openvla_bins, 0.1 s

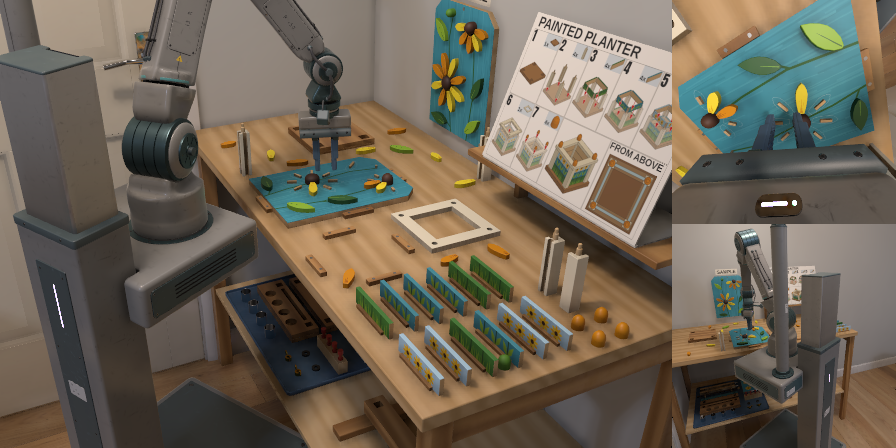R -23 -133 1637, 2 87 49, -100 6 -6, 26. Base. Camera 739, -1 -88 -48

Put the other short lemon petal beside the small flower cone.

143 122 138 132 124 124 59 128 128 128
